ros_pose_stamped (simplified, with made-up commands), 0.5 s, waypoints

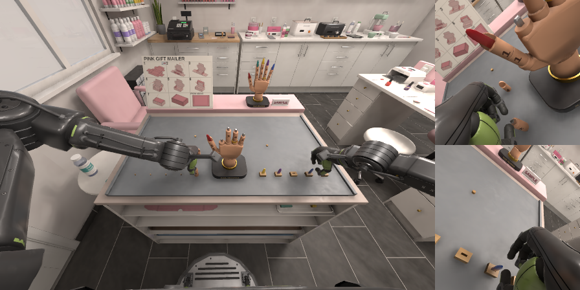R 435 -398 62, -1 0 -100, 100 -10 -1, 8, tips 17 30 106, 18 64 108, 6 43 74, -10 40 66, -21 39 59. L 443 84 68, 0 0 -100, -100 2 0, 7, tips 17 -31 107, 18 -63 108, 7 -43 74, -10 -40 66, -22 -39 59. Base. Head -1 46. Camera 103 -3 543, 70 -1 -72, -2 -100 0
right_pose: {position: {x: 0.4353, y: -0.3976, z: 0.0624}, orientation: {x: -0.741, y: -0.671, z: 0.003, w: 0.002}}
right_gripper: {position: 0.0085}
right_thumb: {thumb_x: 0.0172, thumb_y: 0.0301, thumb_z: 0.1061}
right_index: {index_x: 0.0176, index_y: 0.0641, index_z: 0.1077}
right_middle: {middle_x: 0.0064, middle_y: 0.0431, middle_z: 0.0740}
right_ring: {ring_x: -0.0098, ring_y: 0.0401, ring_z: 0.0658}
right_little: {little_x: -0.0210, little_y: 0.0388, little_z: 0.0593}
left_pose: {position: {x: 0.4429, y: 0.0837, z: 0.0683}, orientation: {x: 0.699, y: -0.715, z: -0.001, w: 0.000}}
left_gripper: {position: 0.0069}
left_thumb: {thumb_x: 0.0172, thumb_y: -0.0310, thumb_z: 0.1067}
left_index: {index_x: 0.0177, index_y: -0.0629, index_z: 0.1081}
left_middle: {middle_x: 0.0066, middle_y: -0.0431, middle_z: 0.0737}
left_ring: {ring_x: -0.0098, ring_y: -0.0403, ring_z: 0.0660}
left_little: {little_x: -0.0216, little_y: -0.0392, little_z: 0.0589}
base: {forward: 0.0000, left: 0.0000, turn_left: 0.000}
head: {pan: -0.016, tilt: 0.799}

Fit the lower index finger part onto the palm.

right_pose: {position: {x: 0.4350, y: -0.3972, z: 0.0623}, orientation: {x: -0.742, y: -0.671, z: 0.003, w: 0.000}}
right_gripper: {position: 0.0090}
right_thumb: {thumb_x: 0.0171, thumb_y: 0.0301, thumb_z: 0.1062}
right_index: {index_x: 0.0173, index_y: 0.0638, index_z: 0.1076}
right_middle: {middle_x: 0.0064, middle_y: 0.0437, middle_z: 0.0732}
right_ring: {ring_x: -0.0099, ring_y: 0.0408, ring_z: 0.0651}
right_little: {little_x: -0.0207, little_y: 0.0386, little_z: 0.0593}
left_pose: {position: {x: 0.4438, y: 0.0842, z: 0.0506}, orientation: {x: 0.694, y: -0.720, z: -0.004, w: -0.002}}
left_gripper: {position: 0.0000}
left_thumb: {thumb_x: 0.0172, thumb_y: -0.0356, thumb_z: 0.1067}
left_index: {index_x: 0.0184, index_y: -0.0535, index_z: 0.1082}
left_middle: {middle_x: 0.0066, middle_y: -0.0431, middle_z: 0.0739}
left_ring: {ring_x: -0.0099, ring_y: -0.0408, ring_z: 0.0655}
left_little: {little_x: -0.0213, little_y: -0.0393, little_z: 0.0584}
base: {forward: 0.0001, left: -0.0001, turn_left: 0.000}
head: {pan: -0.019, tilt: 0.799}
